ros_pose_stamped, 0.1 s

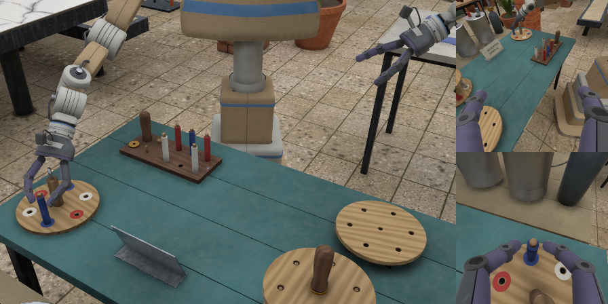R 650 -481 85, 73 -18 -66, -23 -97 1, 30, tips 0 -23 146, 0 23 147. L 433 279 319, 8 -82 -56, -100 -6 -5, 126, tips 0 75 146, 0 -74 147. Base. Camera 1457 -38 776, -82 -2 -57, -2 100 0
right_pose: {position: {x: 0.6499, y: -0.4808, z: 0.0851}, orientation: {x: 0.906, y: -0.102, z: 0.408, w: 0.053}}
right_gripper: {position: 0.0298}
right_thumb: {thumb_x: 0.0000, thumb_y: -0.0233, thumb_z: 0.1461}
right_index: {index_x: 0.0000, index_y: 0.0231, index_z: 0.1467}
left_pose: {position: {x: 0.4325, y: 0.2788, z: 0.3189}, orientation: {x: 0.636, y: -0.615, z: 0.355, w: 0.304}}
left_gripper: {position: 0.1261}
left_thumb: {thumb_x: 0.0000, thumb_y: 0.0746, thumb_z: 0.1460}
left_index: {index_x: 0.0000, index_y: -0.0741, index_z: 0.1465}
base: {forward: 0.0000, left: 0.0000, turn_left: 0.000}

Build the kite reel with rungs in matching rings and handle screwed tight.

right_pose: {position: {x: 0.6499, y: -0.4807, z: 0.0854}, orientation: {x: 0.905, y: -0.102, z: 0.409, w: 0.053}}
right_gripper: {position: 0.0352}
right_thumb: {thumb_x: 0.0000, thumb_y: -0.0258, thumb_z: 0.1461}
right_index: {index_x: 0.0000, index_y: 0.0262, index_z: 0.1466}
left_pose: {position: {x: 0.4325, y: 0.2789, z: 0.3189}, orientation: {x: 0.636, y: -0.615, z: 0.355, w: 0.304}}
base: {forward: 0.0000, left: -0.0001, turn_left: 0.000}
